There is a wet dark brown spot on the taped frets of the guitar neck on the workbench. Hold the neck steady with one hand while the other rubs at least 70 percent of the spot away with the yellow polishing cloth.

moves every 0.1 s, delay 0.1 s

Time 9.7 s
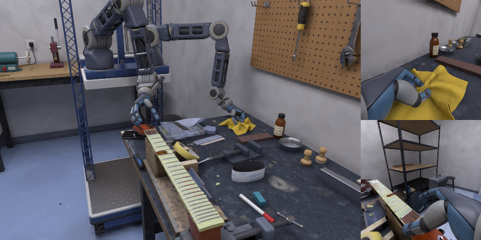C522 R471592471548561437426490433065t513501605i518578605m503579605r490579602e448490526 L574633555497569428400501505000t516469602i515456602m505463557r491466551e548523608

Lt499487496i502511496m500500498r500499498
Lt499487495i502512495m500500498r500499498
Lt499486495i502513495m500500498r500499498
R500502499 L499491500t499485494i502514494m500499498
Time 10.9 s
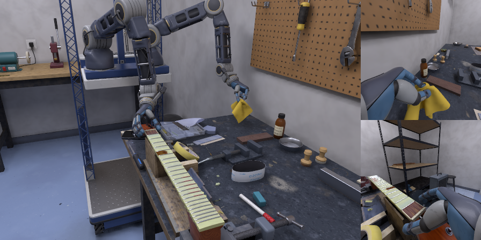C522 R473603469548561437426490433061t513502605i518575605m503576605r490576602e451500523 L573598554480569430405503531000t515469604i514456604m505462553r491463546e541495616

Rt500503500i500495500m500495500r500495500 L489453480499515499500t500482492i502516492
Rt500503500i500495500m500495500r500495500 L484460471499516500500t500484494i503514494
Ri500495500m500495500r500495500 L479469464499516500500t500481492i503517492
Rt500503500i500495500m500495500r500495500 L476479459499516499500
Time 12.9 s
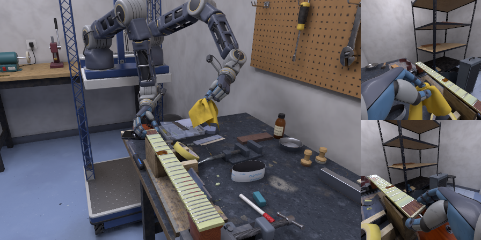C522 R473604469548561437426489433041t513511605i518566605m503563606r490560602e451501523 L522572463431569477478511597000t515469604i514456604m505462553r491463546e522496560

Rt499508499i499497500r500499500 L472501457500500500500e479520470
Rt499509499 L470506458e478525469
Rt499510499i499496500m500494499 L469511459e477529471
L469519464t499489497i501509497
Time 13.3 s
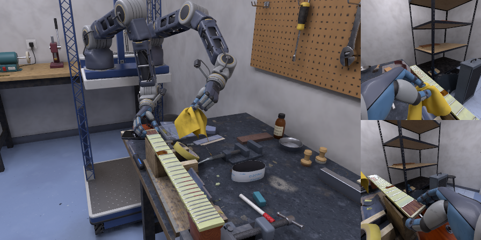C522 R473604469548561437426489433041t513511604i518567605m503564606r489560602e451501523 L509574443431569478478510597000t515469604i514456604m505462553r491463546e513505547

L469525468t499489496i501510496
L470531473t499491497i501508497
Rm501494498 L472536479
L477534486t499490497
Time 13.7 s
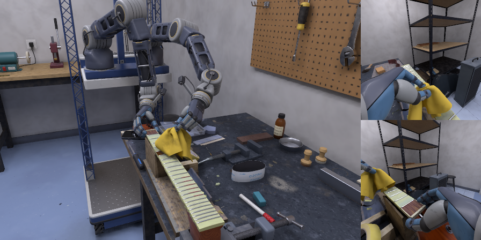C522 R473604469548561437426489433041t513511605i518566605m503564606r489560602e451501523 L496586430431569477478510597000t514469604i514456605m505462553r491463546e502521536

L482527491
L489518495
L493512498
L496506500
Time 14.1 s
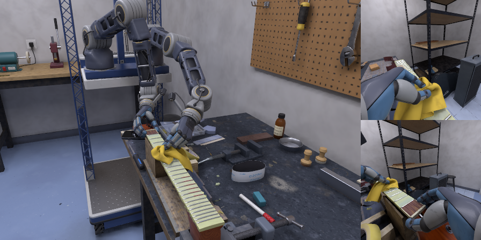C522 R473604469548561437426489433041t513511605i518566605m503564606r489560602e451501523 L490597425431569477478510597000t514469604i514456605m505462553r491463546e496535532

hold
hold
hold
hold
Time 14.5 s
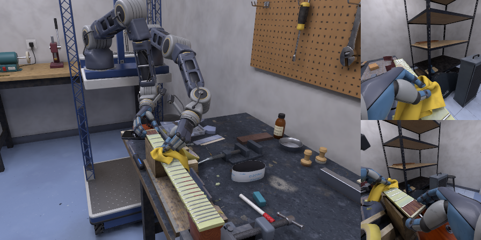C522 R473604469548561437426489433041t513511605i518566605m504564606r489560602e451501523 L489599425431569477478510597000t514469604i514456605m505462553r491463546e495537532

L500499502
hold
L500498502
hold
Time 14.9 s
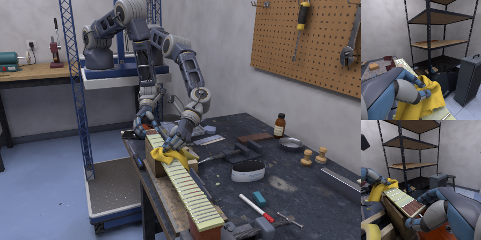C522 R473604469548561437426489433041t513511605i518566605m504564606r489560602e451501523 L489599425431569477478510597000t514469604i514456605m505462553r491463546e495536532

hold
Rt498510499
hold
hold
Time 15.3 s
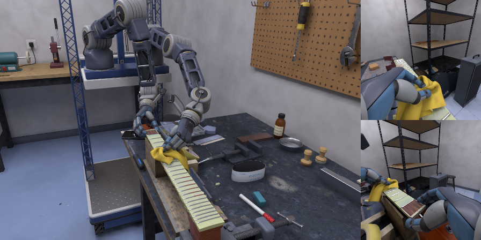C522 R473604469548561437426489433041t513511605i518566605m504564606r489560602e451501523 L489599426431569477478511597000t514469604i514456605m505462553r491463546e496536532

hold
hold
L496500500
L490501499
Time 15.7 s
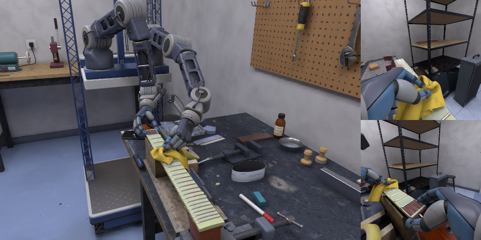C522 R473604469548561437426489433041t513511605i518566605m503564606r489560602e451501523 L489599426431569477478510597000t514469604i514456605m505462553r491463546e496536532

L489501500
L497501503
L507502507
L514501508
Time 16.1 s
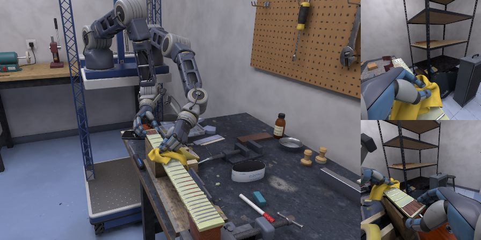C522 R473604469548561437426489433041t513511605i518566605m503564606r489560602e451501523 L487600426431569477478510597000t514469604i514456605m505462553r491463546e495535531

L515501507
L513502504
L508502501t500488496i502511496
L500501498t500486495i502513495
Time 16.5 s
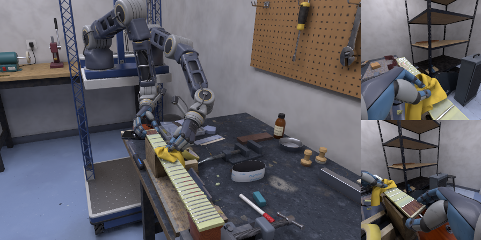C522 R473604469548561437426489433041t513511605i518566605m504564606r489560602e451501523 L493600427431569477478511597000t514469604i514456605m505462553r491463546e497537533

L492501495t500484493i503515493
L485502494t500481492i503517492
L482502495t501478490i504519490
L484501498t501477490i504520490
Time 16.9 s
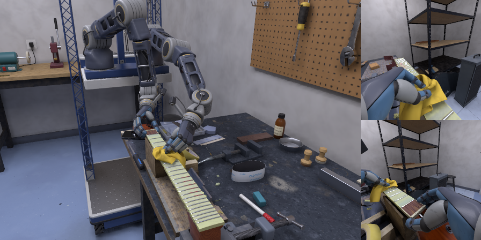C522 R473604469548561437426489433041t513511605i518566605m503564606r489560602e451501523 L489600425431569477478511597000t515469604i514457605m505462553r491463546e494539531

L489501502
L496502506
L505501508
L512501509
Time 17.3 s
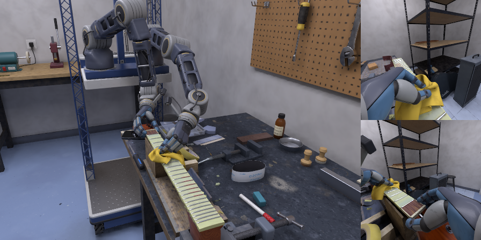C522 R473604469548561437426489433041t513511605i518566605m503564606r489560602e451501523 L487600426431569477478511597000t515469604i514457605m505462553r491463546e494537531

L515501508
L514501505
L508502501
L500502497
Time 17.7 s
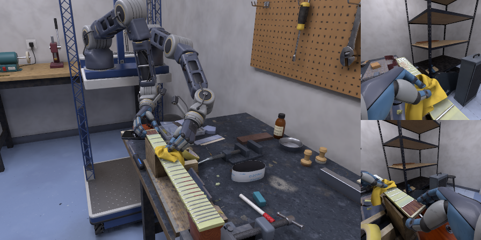C522 R473604469548561437426489433041t513511605i518566605m504564605r489560602e451501523 L493600428431569477478511597000t515469605i514457605m505462553r491463546e497536532

L492501495
L485501494
L482502495
L484502498
